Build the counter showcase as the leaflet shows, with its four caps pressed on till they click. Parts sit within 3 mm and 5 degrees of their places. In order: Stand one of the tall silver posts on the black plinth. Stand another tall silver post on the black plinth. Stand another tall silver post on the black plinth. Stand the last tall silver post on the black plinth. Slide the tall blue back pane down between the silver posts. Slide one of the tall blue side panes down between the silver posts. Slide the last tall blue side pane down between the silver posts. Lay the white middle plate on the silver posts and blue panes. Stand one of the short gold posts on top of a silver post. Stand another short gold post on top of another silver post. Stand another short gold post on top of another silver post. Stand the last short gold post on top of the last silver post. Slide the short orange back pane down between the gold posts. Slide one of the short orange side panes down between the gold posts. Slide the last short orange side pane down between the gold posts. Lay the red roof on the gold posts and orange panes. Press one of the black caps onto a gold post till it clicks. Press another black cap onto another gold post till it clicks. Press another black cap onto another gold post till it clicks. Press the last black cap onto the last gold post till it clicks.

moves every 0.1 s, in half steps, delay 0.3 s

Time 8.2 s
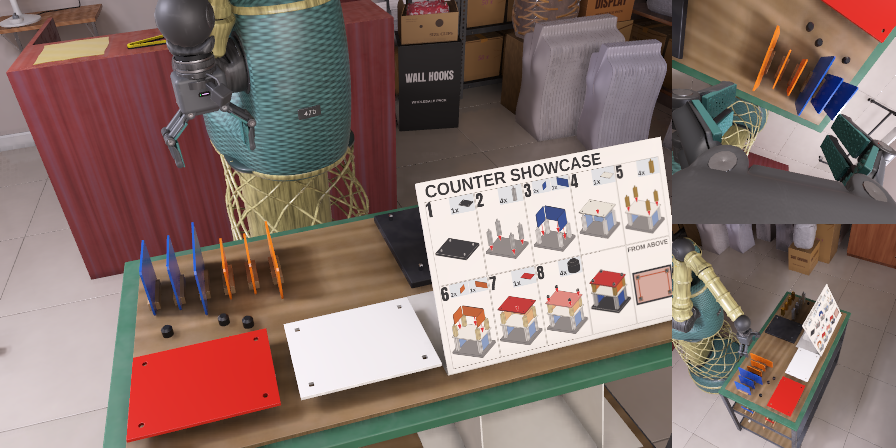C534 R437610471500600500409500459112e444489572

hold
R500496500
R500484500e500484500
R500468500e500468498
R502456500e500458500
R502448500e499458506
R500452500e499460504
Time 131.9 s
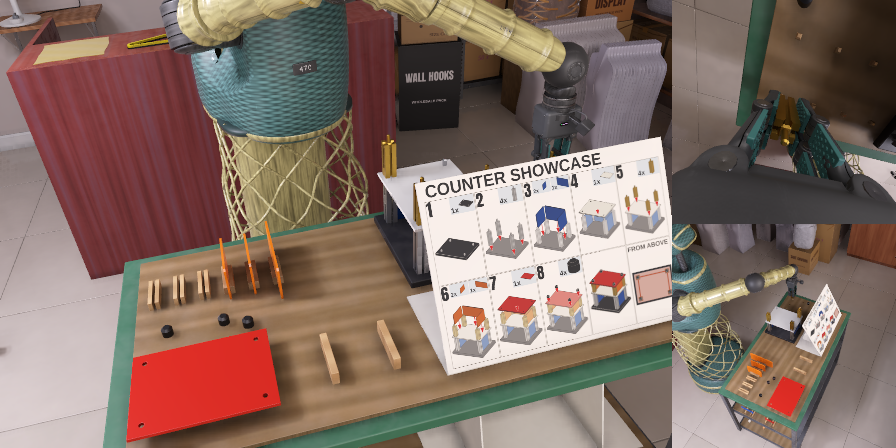C534 R602655520501600499403501476022e497545505

R411448486e422442471
R410450483e419442475
R408450483e417446477
R409448485e415450478
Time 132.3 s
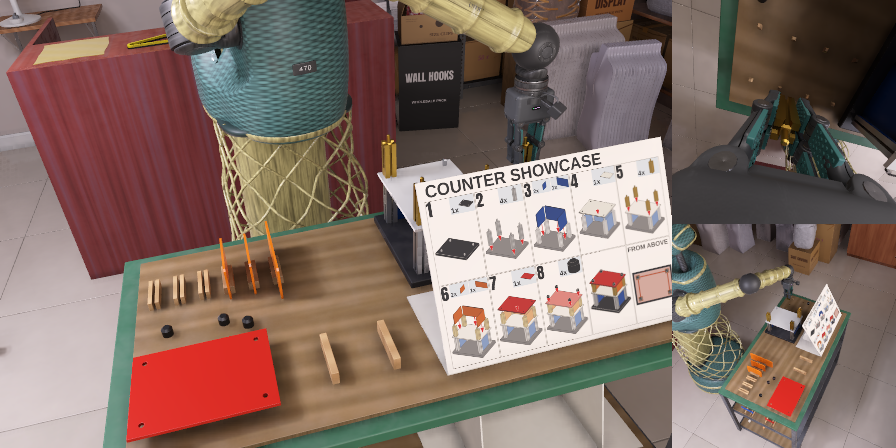C534 R585644517502600499403502476022e482532498

R409448485502498502500e414452482
R410450483e411456486
R413452484e413462488
R425462488e425470490
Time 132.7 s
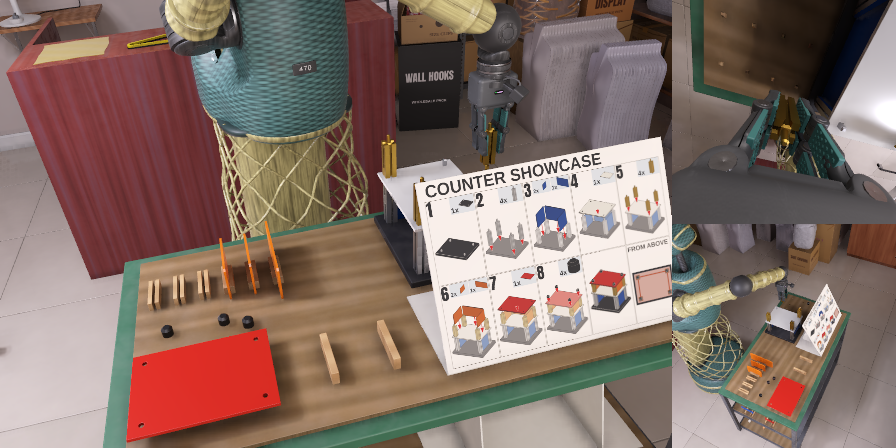C534 R565632513502600499403502475022e464520492

R441476491e442480493
R467504494e474496495
R488522498e499506496
R500518500e507506497
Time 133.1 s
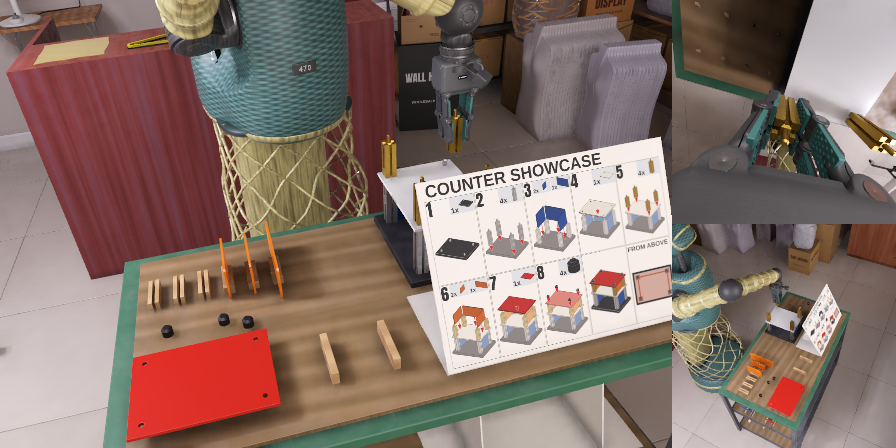C534 R547623510502600499403502475022e445511490

Re504502499
hold
hold
hold
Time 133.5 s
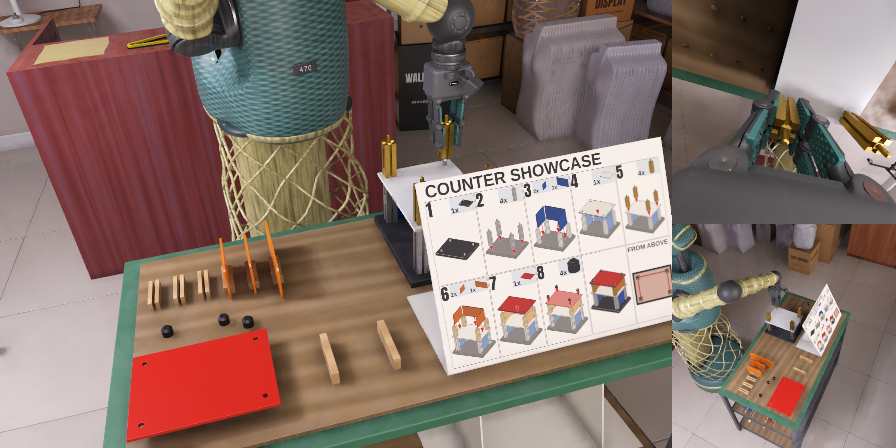C534 R544626510501600499403501475022e442511489

hold
R502500500
hold
hold
hold
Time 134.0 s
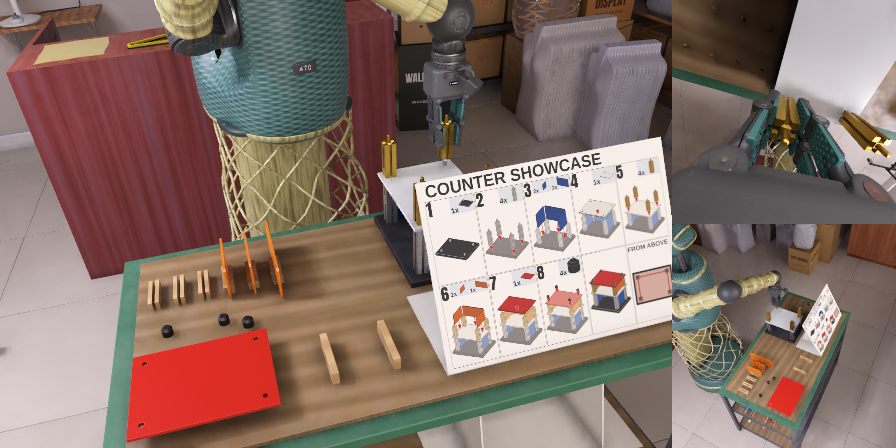C534 R544626510501600499403501475022e442511489

R500500502
R500506502
R500508502
R500510502
R500508500
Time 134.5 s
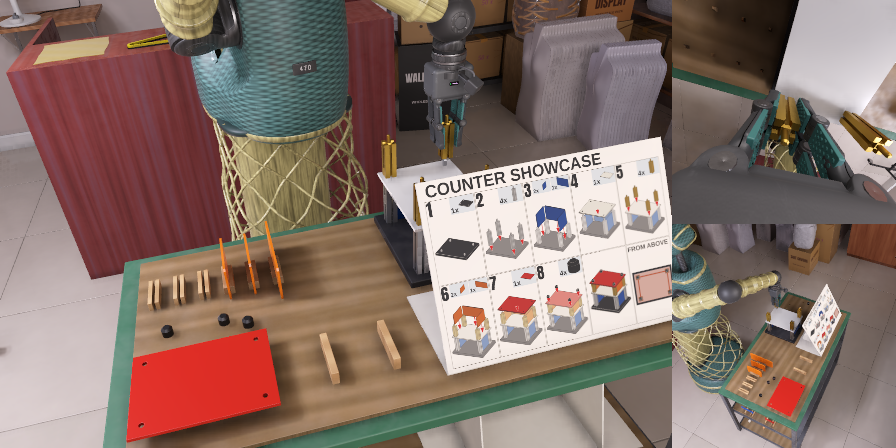C534 R544626510501600499403501475022e442511489

R500508500
R500510500
R500510502
R500508502
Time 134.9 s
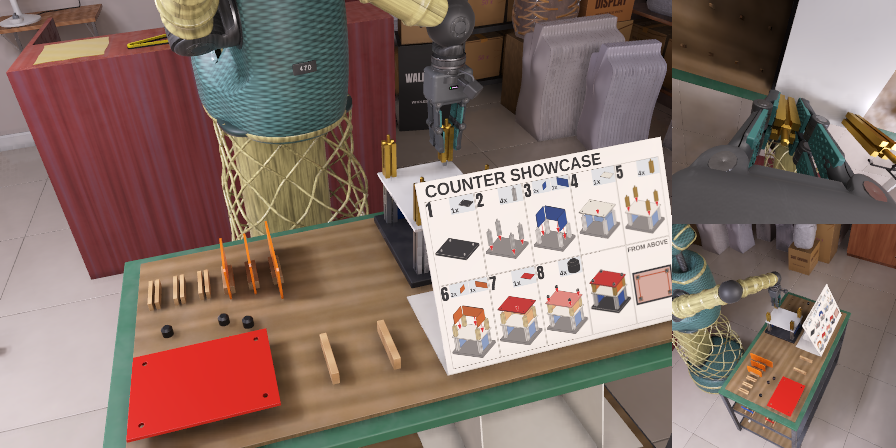C534 R544629510501600499403501475022e443512488

R500508500e501508496
R500508500e501508496
Re500504498
hold
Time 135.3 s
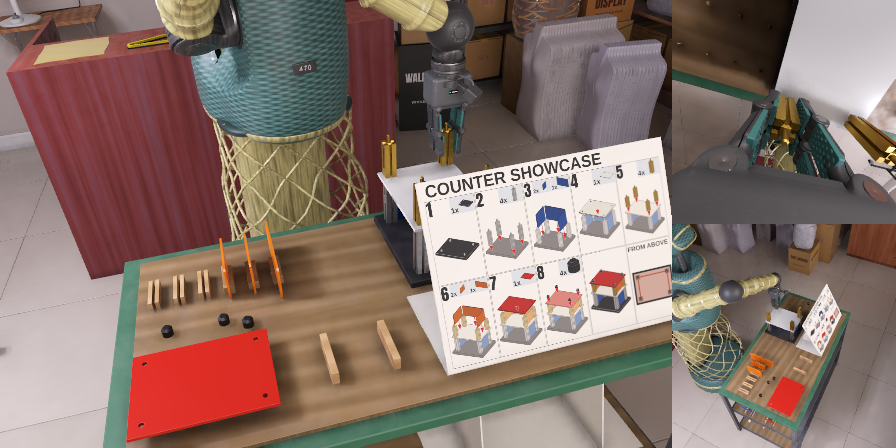C534 R544631510501600499403501475022e444512488

hold
R500502500500500500517
hold
hold
hold
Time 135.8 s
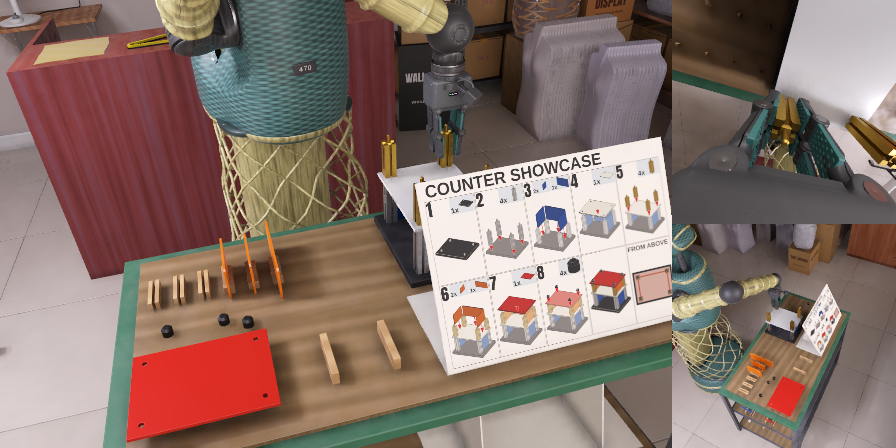C534 R544632510501600499403501475022e444513488

R500486500
R500464500
R500444500e478478508
R500434500e474478507
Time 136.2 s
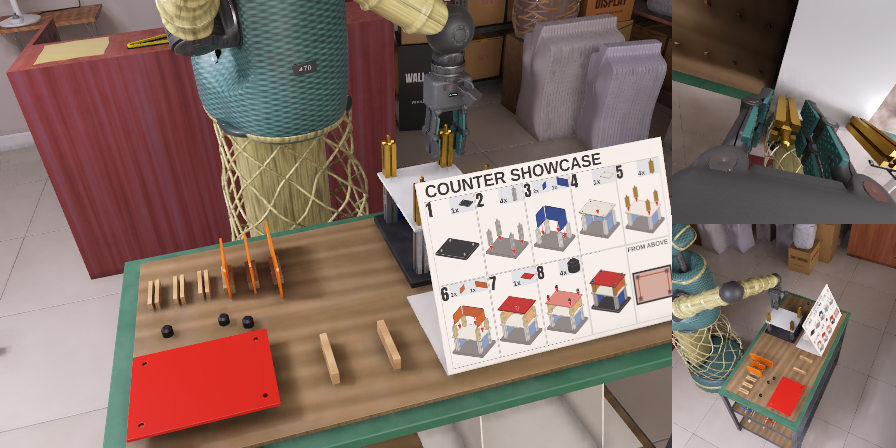C534 R544632510501600499403501475039e444513488

R498430500e472474509
R496426497e469472513
R487426495e463474512
R475428491e454474508
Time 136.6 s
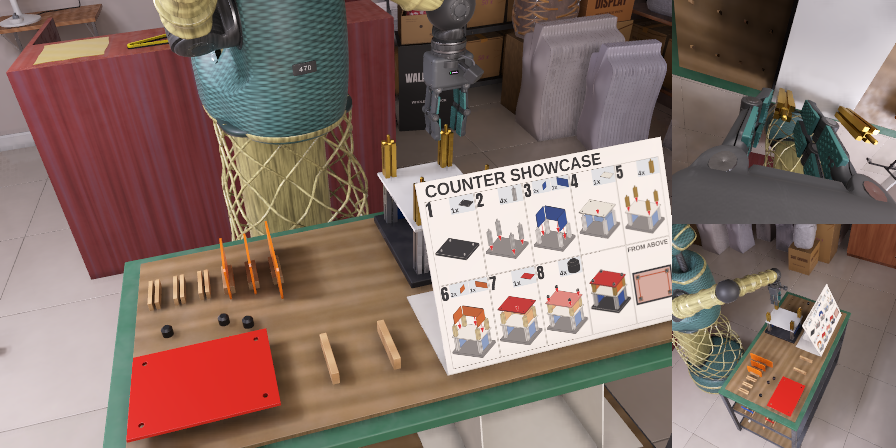C534 R544619510501600499403501475039e440509489

R459440480500500500497e440478503
R440460471500500500497e427488497
R425488464e419500489
R416514460e417508485
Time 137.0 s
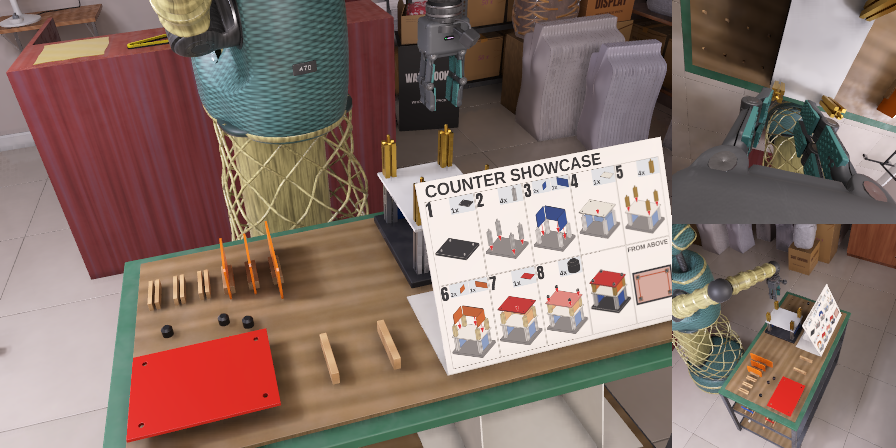C534 R540603508501600499403501475039e431503492

R414536460e422516482
R415546462e426522480
R415552462502500502496e428526483
R415554462e428528485
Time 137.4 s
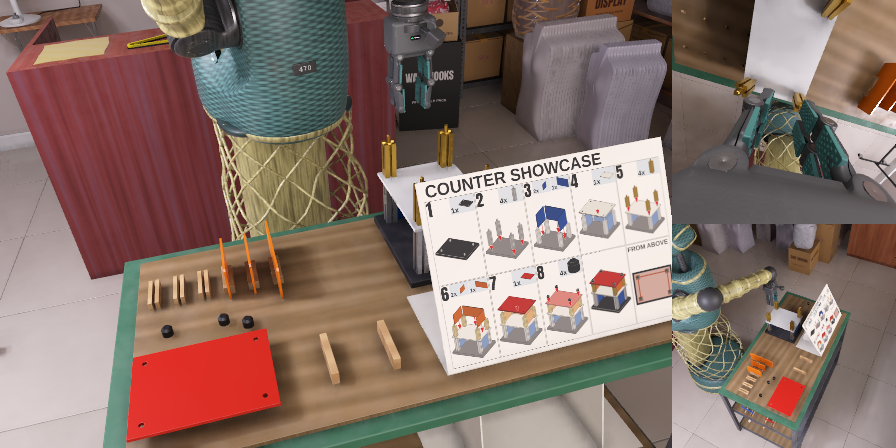C534 R523603500502600499403502475036e414502490

R415552464e427530487
R417552464e427530489
R417552462500500500497e428532491
R417552462e428534493
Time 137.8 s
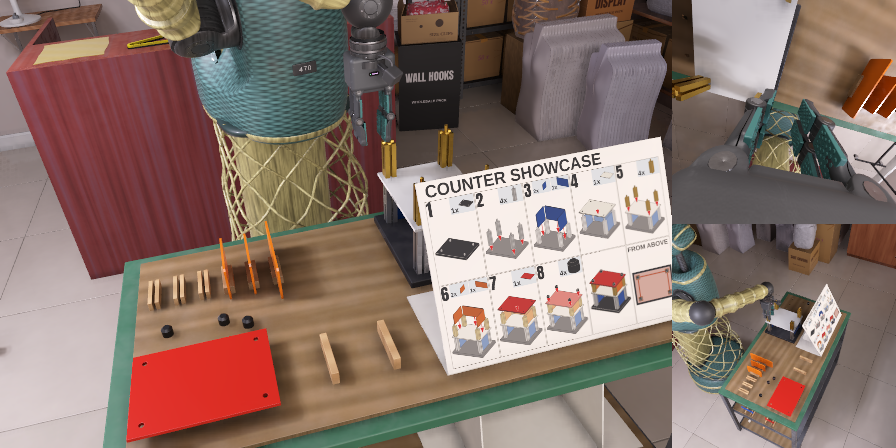C534 R505614491501600500403501475032e397508485

R415552462e427536497
R415554462e429538499
R417552462500500502496e431538501
R417552462e430538503
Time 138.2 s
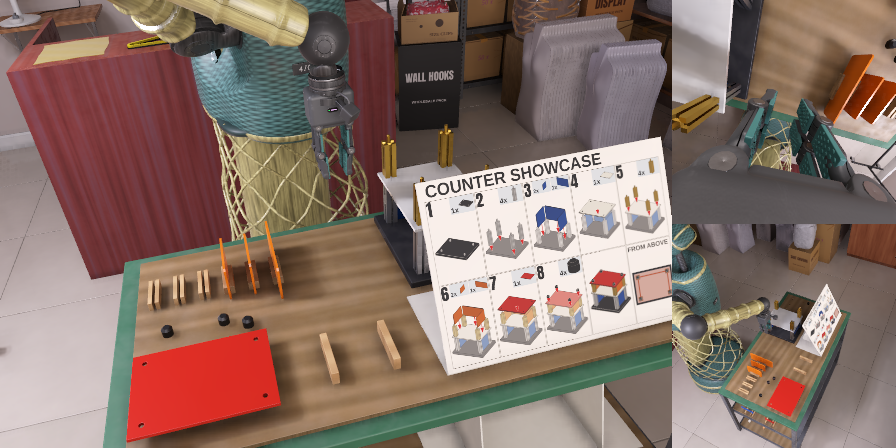C534 R486626483502600500403501475029e380515483

R419554463e434538506
R423556465e438540507
R438554472e453536503
R461548481e474526497
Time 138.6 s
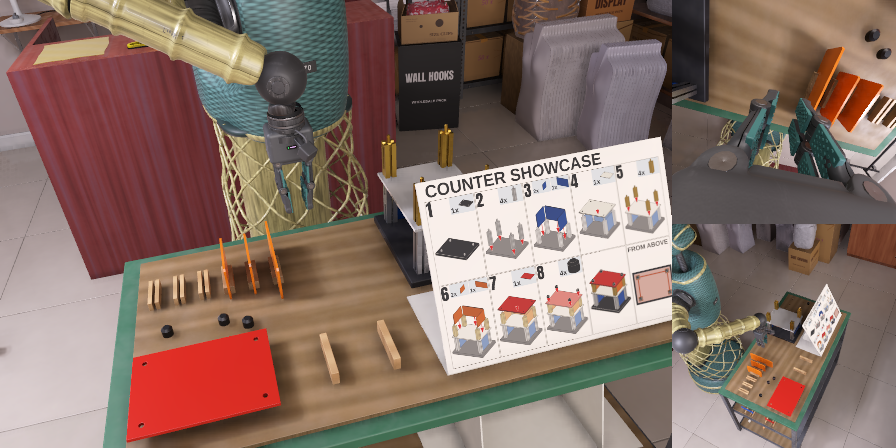C534 R468638474501600500403501474025e364524483

R481534490e491516496
hold
R500500502
R500498502498502500500
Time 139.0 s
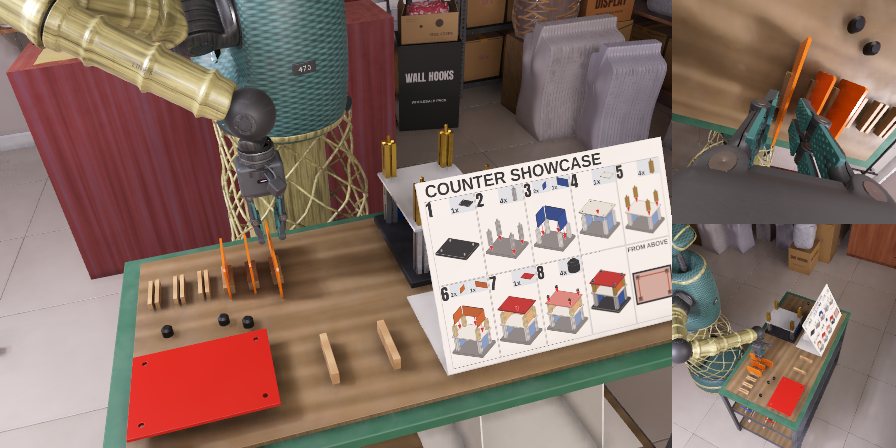C534 R456649468501600500403501475025e353532483

R500500500
R500500500500500500500
R502506498
R503518492
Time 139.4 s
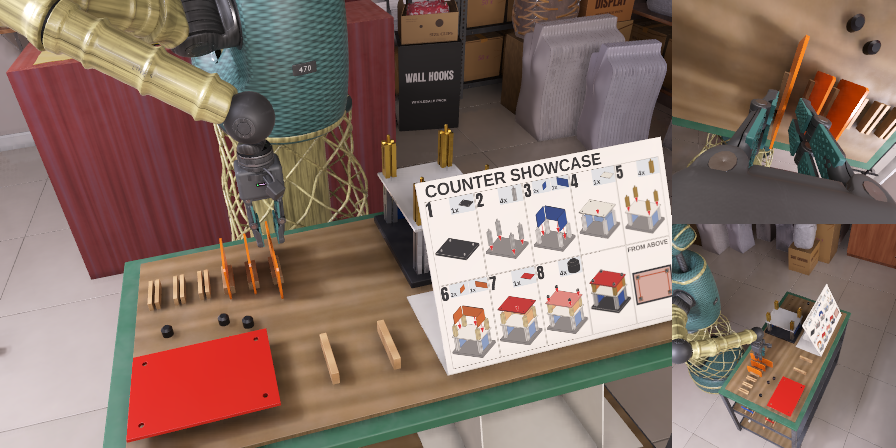C534 R456650468501600499403501475025e353533483

R503532492
R503542496
R500542500e513520484
R500534500e508520487
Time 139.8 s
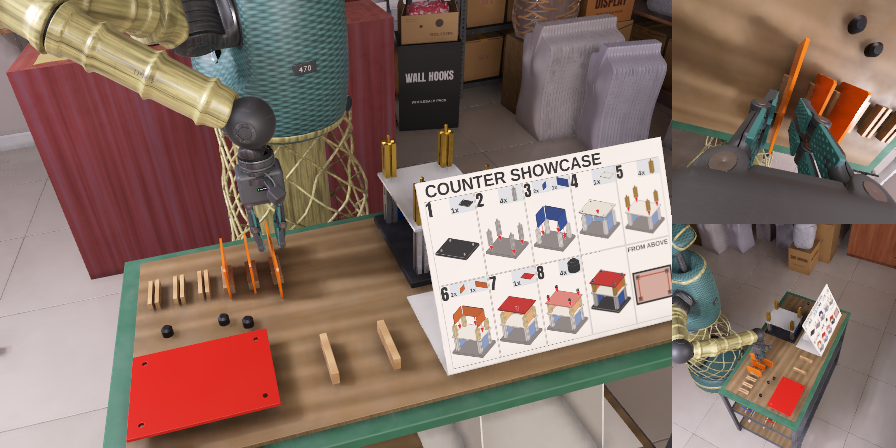C534 R456653467501600499403501475025e354534483

R500522500e505512493
Re500504498
R502500502
hold
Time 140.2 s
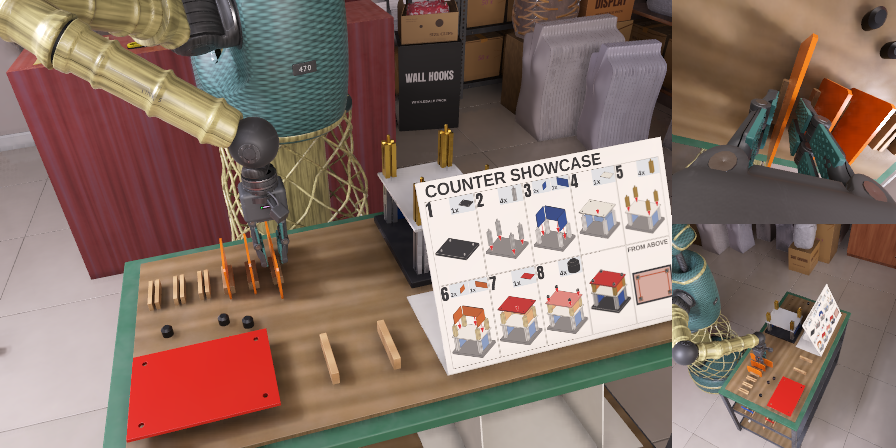C534 R456662466501600500403501475025e357537479

R500500500500500500474
hold
hold
hold
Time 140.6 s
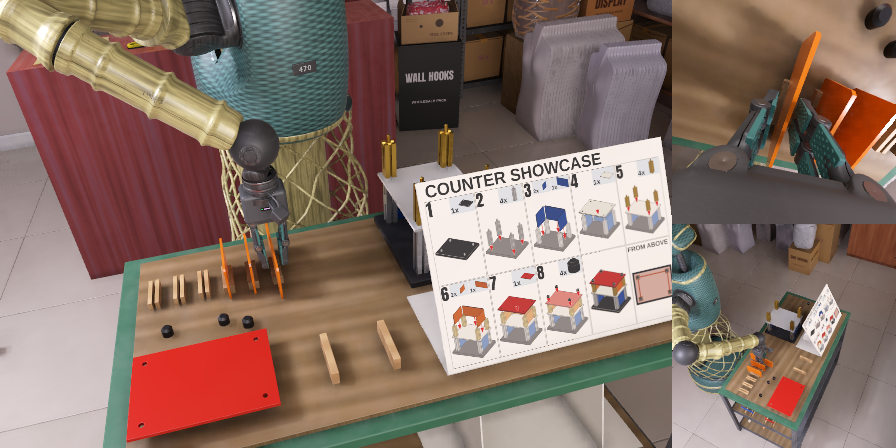C534 R456662467501600499403501475025e357538479

hold
hold
R502486500
R502464500
R502444502e480476519
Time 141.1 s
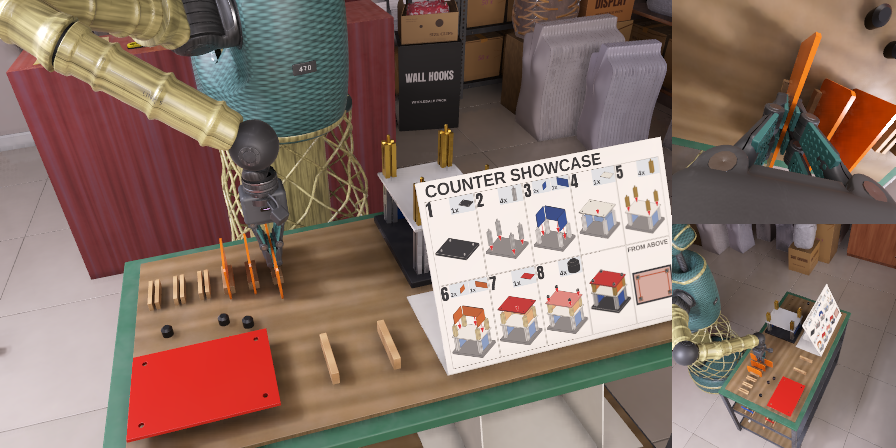C534 R456662467501600500403501475003e357538479

R502430502e480476523
R504426503e482472523
R508424501e488470522
R514424503e494470519
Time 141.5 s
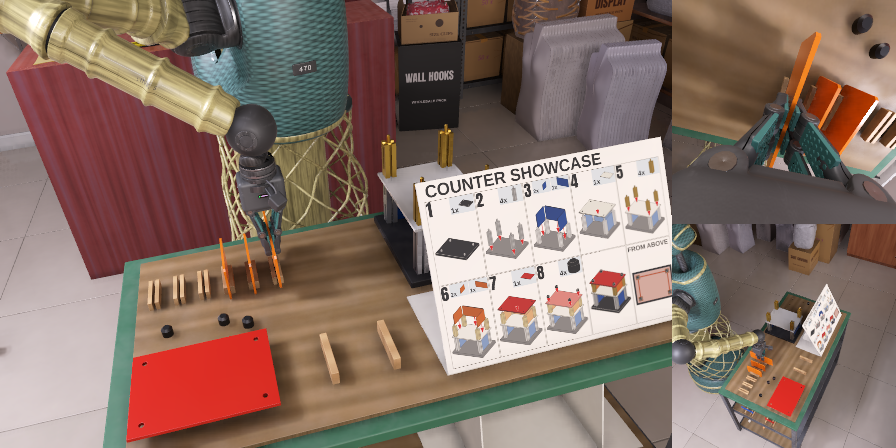C534 R456653467501600499403501475003e355535481

R517422505502500502500e499470516
R523422508e505468515
R529422507e512466514
R539424509502498500500e523464510
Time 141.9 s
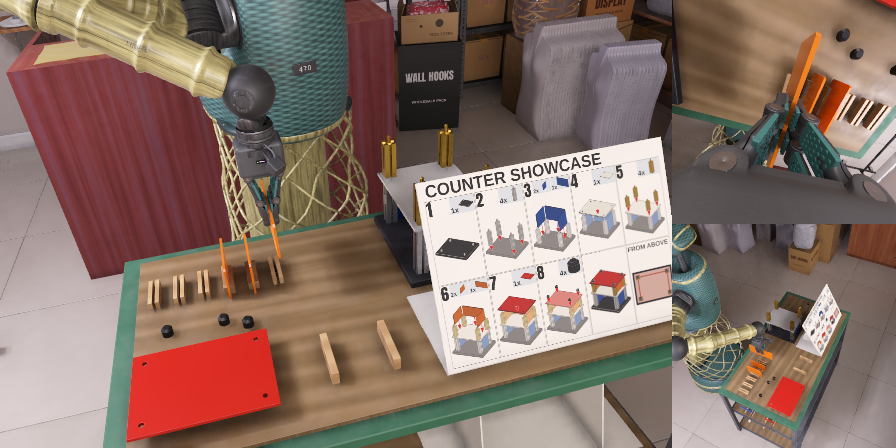C534 R458637467501600499403501475003e352528486

R551426511e536460505
R565434514e551460499
R577444514e566462496
R590458519e579466490
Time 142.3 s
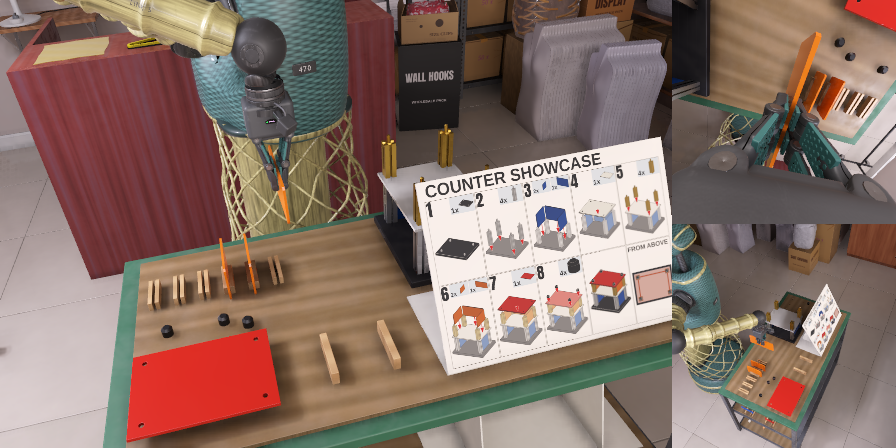C534 R465619469500600500403500474003e354521489

R600472520e592470486
R604484521e598476486
R604488521e598482488
R606488522e599484490
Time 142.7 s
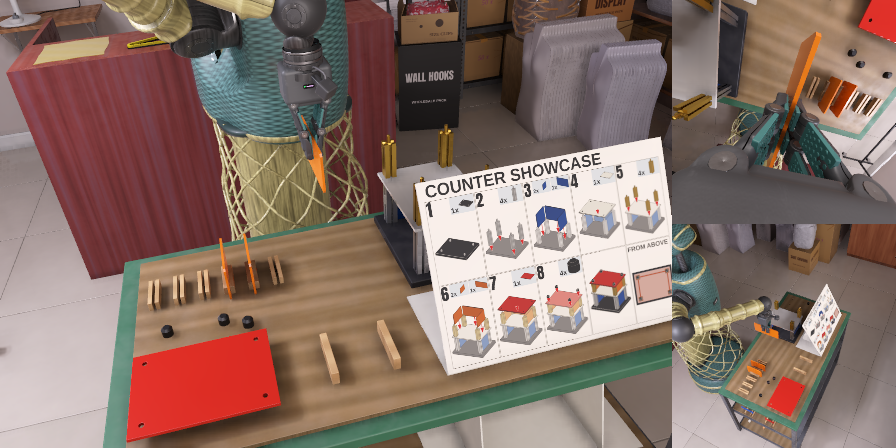C534 R482608473500600501403500474003e369512489

R606488522e599488494
R606488522498500498500e598492496
R605488523e596494499
R604490521e597496504
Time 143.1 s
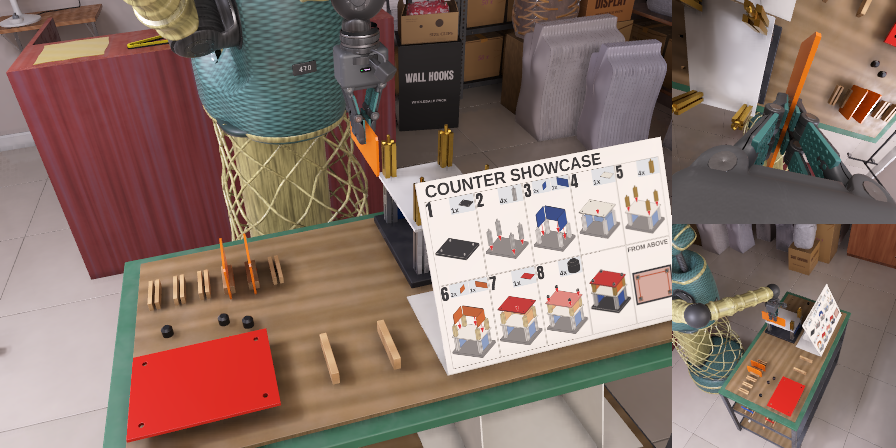C534 R505605478500600501403500474003e391507486

R604492521e599502506
R604494521e596504508
R600498520e594508509
R580508517e576512508
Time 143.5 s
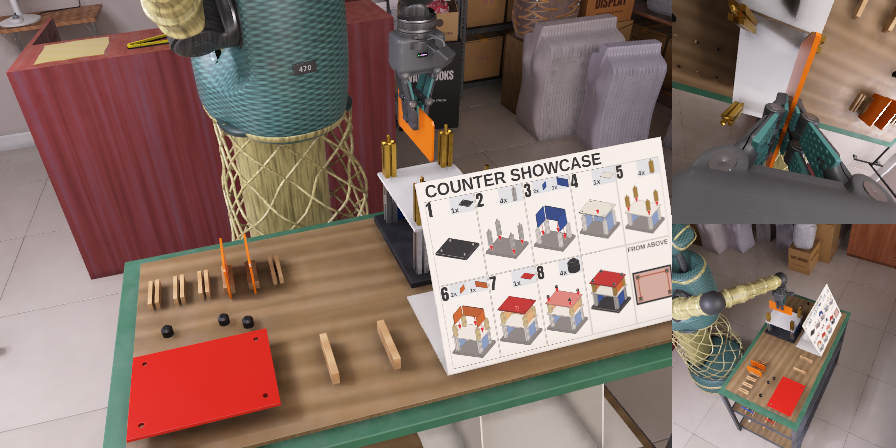C534 R529603483500600500403500474003e414506487

R549518511e548514503
R522516504e523510498
R506508499e507504497
R500502500e500500498
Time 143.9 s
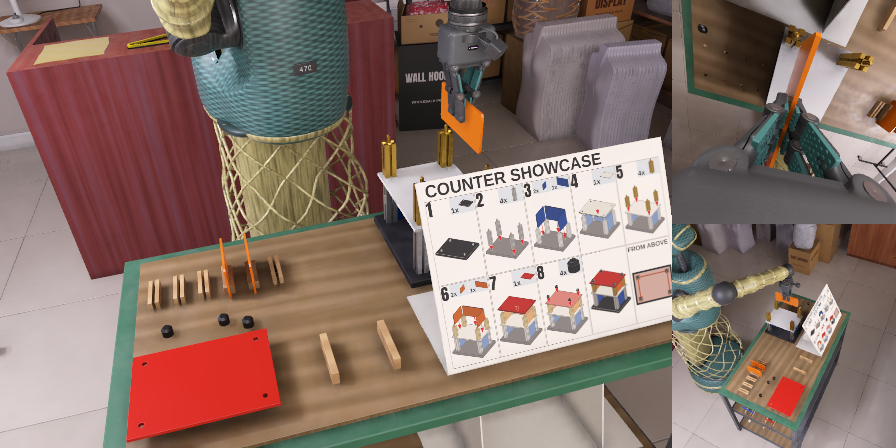C534 R548603488500600500403500474003e434508489

hold
hold
hold
hold
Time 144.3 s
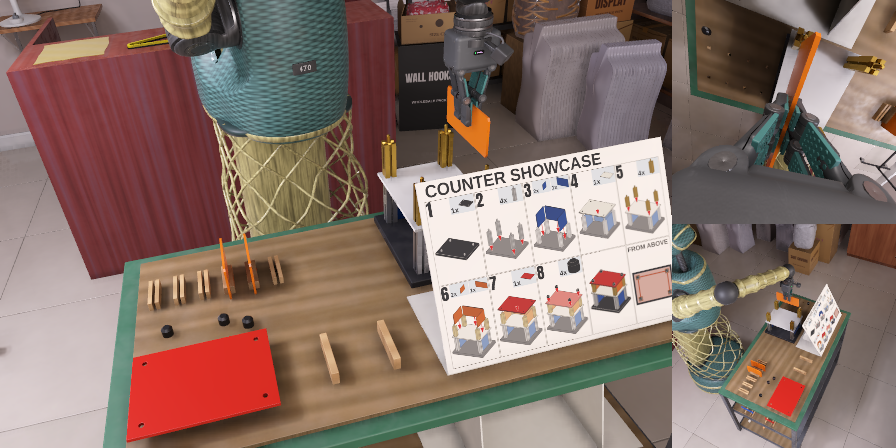C534 R550605488501600500403501474003e437509488

R498498500
hold
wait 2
R500510500498500502500
R502520500498502502500
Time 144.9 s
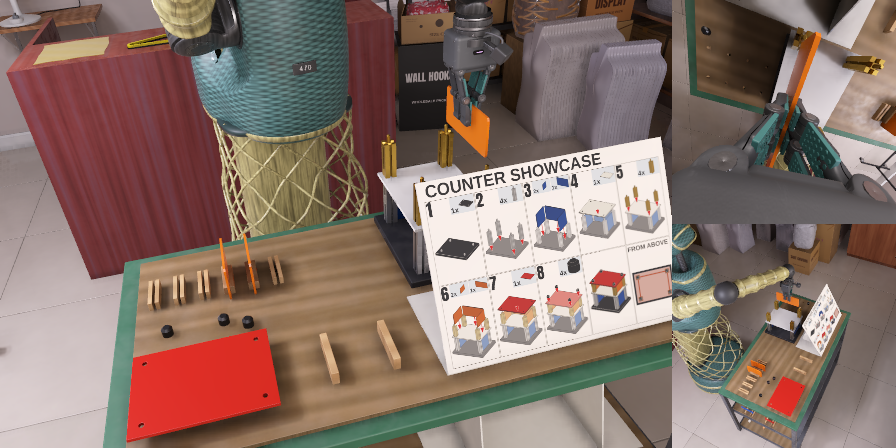C534 R549605488501600500403501474003e437509488

R502522500
R500520500500500502500
R500520500e505512495
R500520500e503514492
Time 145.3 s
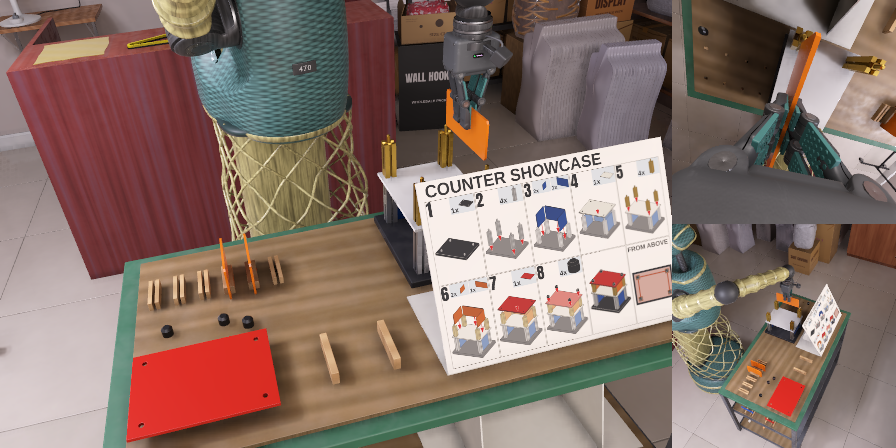C534 R549607488500600499403500475003e438509489

R500526500e503512492
R500534500e507512493
R500546502e512518492
R500554502e514522490
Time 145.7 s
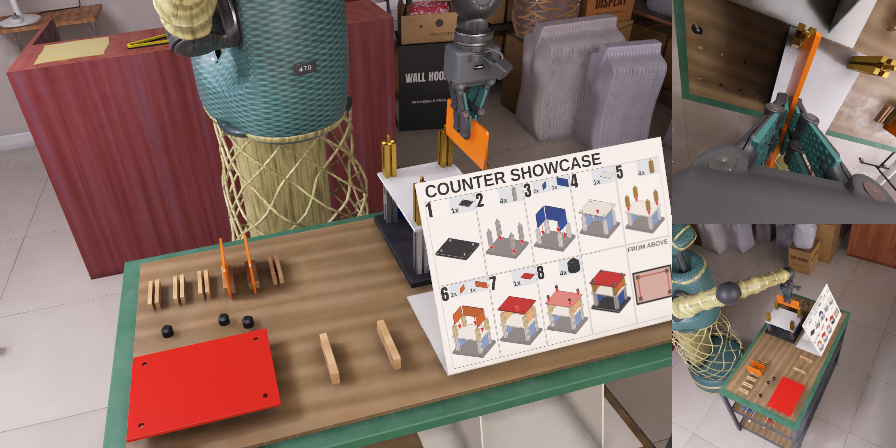C534 R550612487499600499403499475003e439511488

R500554500e514522490
R500550500e514520490
R500536502e511514494
R500522502e507508497
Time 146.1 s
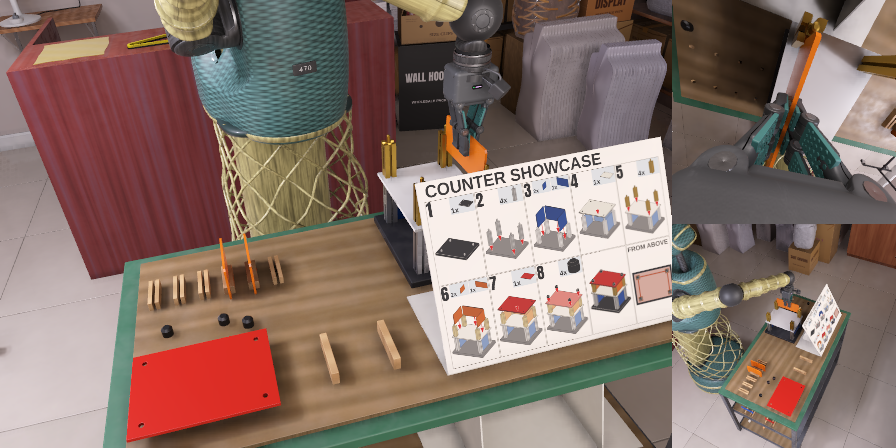C534 R550622488499600499403499475003e442515486

hold
R500502500
hold
hold
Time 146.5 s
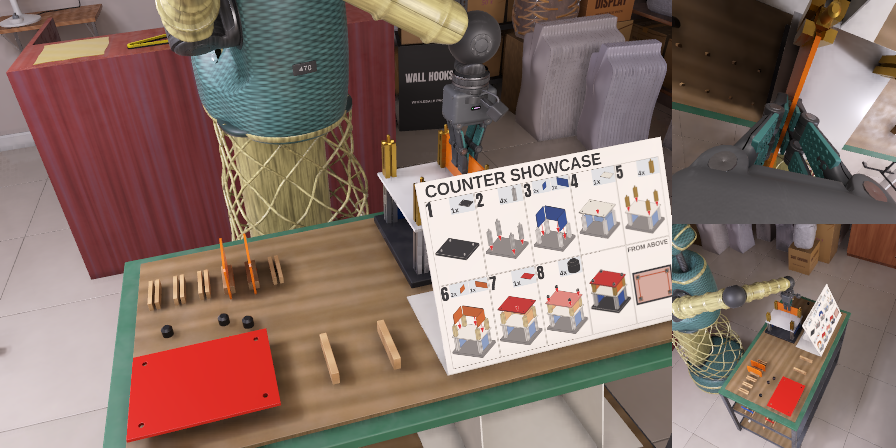C534 R550630488499600499403499475003e444518484

R500502500500500500518
hold
hold
hold
R500486500
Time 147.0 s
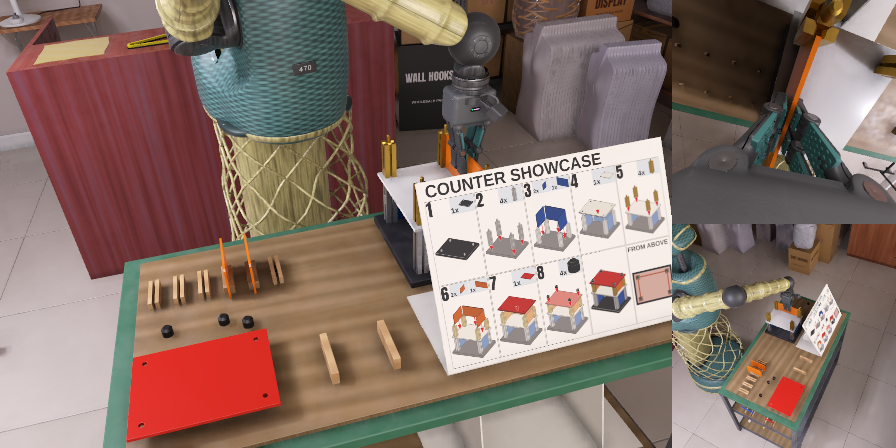C534 R550630488499600499403499475014e444518484

R500464500
R500444500e484478509
R498434500e478474510
R480438496e464472508
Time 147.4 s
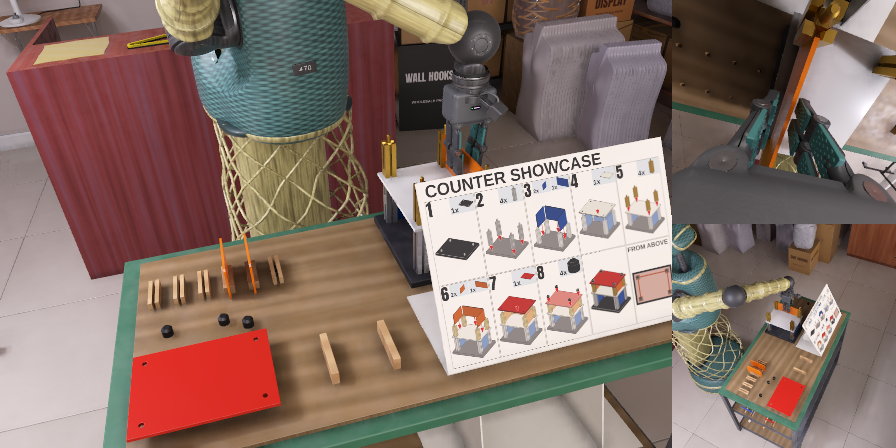C534 R550628487499600499403499475024e444518485

R455452490e445474502
R430474485e428480495
R416496482e420488491
R410512481e417496489
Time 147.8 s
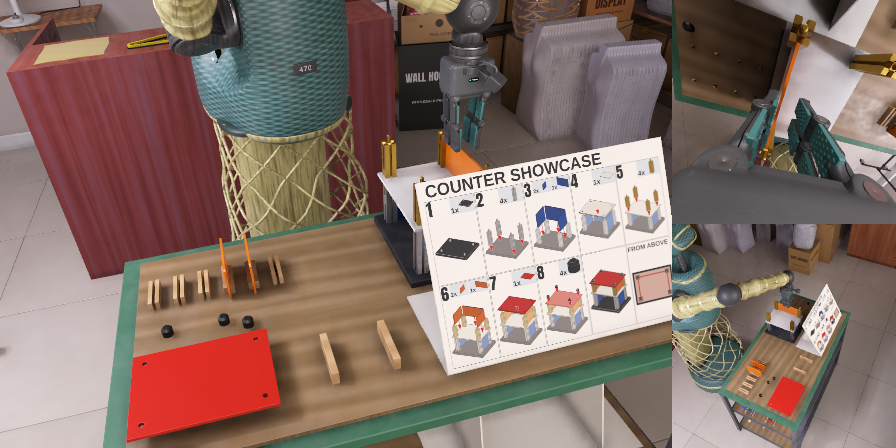C534 R547615487500600499403499475024e439512487

R408524481500500500500e417502489
R404530480e417506489
R402532480e416508491
R402534480e416510493
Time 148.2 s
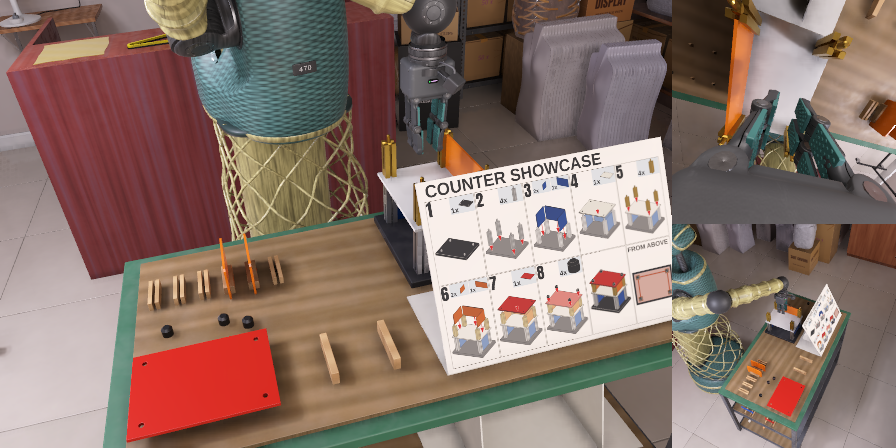C534 R528615483500600499403500475024e422509485

R404534480e415514497
R404534480e415516499
R402534480e414516501
R402532480e414518504
